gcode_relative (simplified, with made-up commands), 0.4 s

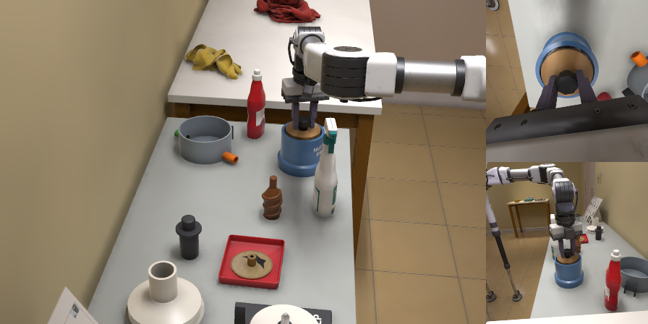R 714 -272 122, 0 0 -100, 91 42 0, 31. Base. Camera 514 1242 989, 19 -82 -54, -97 -24 1

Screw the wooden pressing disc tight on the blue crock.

G91 G1 X-0.3 Y-0.1 Z-0.2 A-0.4 B0.3 C-0.1 S42.4
